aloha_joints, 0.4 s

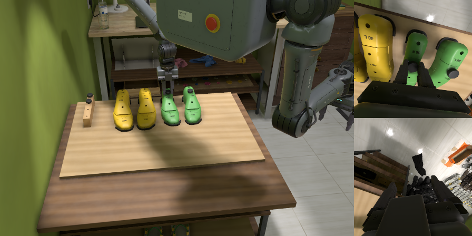R joints -1 0 4 101 1 -99 -5, 425 -276 162, 0 0 -100, 0 -100 0, 94. L joints 44 79 -101 108 -37 -22 -20, 235 438 107, 0 0 -100, 79 -62 0, 26. Torso joints 639. Base. Camera -768 -568 892, 61 57 -55, 68 -73 -1
[0.764, 1.380, -1.754, 1.880, -0.638, -0.392, -0.349, 0.28, -0.020, 0.002, 0.072, 1.757, 0.019, -1.737, -0.091, 1.00, 0.639, 0.000, 0.000, 0.000]

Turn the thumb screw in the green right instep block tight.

[0.861, 1.375, -1.865, 1.880, -0.624, -0.380, -1.230, 0.00, -0.021, 0.002, 0.073, 1.757, 0.019, -1.736, -0.091, 1.00, 0.639, 0.000, 0.000, 0.000]
